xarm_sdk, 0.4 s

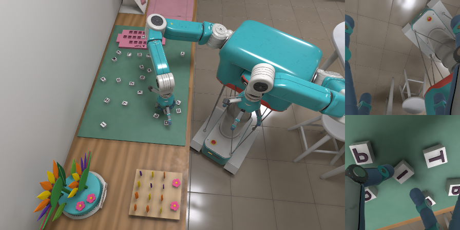R 457 -306 49, 0 0 -100, -75 66 0, 31, tips 0 -22 123, 96 0 109, 0 22 123, -96 0 109. L 417 34 271, 0 0 -100, 0 -100 0, 126, tips 0 73 123, 73 0 123, 0 -73 123, -73 0 123. Base. Camera 929 49 983, -42 -28 -86, -58 82 2
right.set_servo_cartesian([456.7, -305.8, 49.3, -179.8, 0.1, -131.4])
right.set_gripper_position(208)
right.move_thumb(0.0, -22.2, 123.0)
right.move_index(96.0, 0.0, 108.8)
right.move_middle(0.0, 22.1, 123.2)
right.move_ring(-96.2, 0.0, 108.6)
left.set_servo_cartesian([417.3, 33.8, 270.8, 180.0, 0.1, 0.0])
left.set_gripper_position(850)
left.move_thumb(0.0, 72.7, 123.1)
left.move_index(72.8, 0.0, 123.1)
left.move_middle(0.0, -72.8, 123.1)
left.move_ring(-72.8, 0.0, 123.1)
base.move(0.0, 0.0, 0.0)

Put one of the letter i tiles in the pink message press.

right.set_servo_cartesian([456.0, -304.9, 25.6, -179.8, 0.0, -131.9])
right.set_gripper_position(147)
right.move_thumb(0.0, -17.2, 123.0)
right.move_index(96.0, 0.0, 108.9)
right.move_middle(0.0, 17.1, 123.2)
right.move_ring(-96.2, 0.0, 108.9)
left.set_servo_cartesian([417.4, 33.7, 270.7, 180.0, 0.2, 0.0])
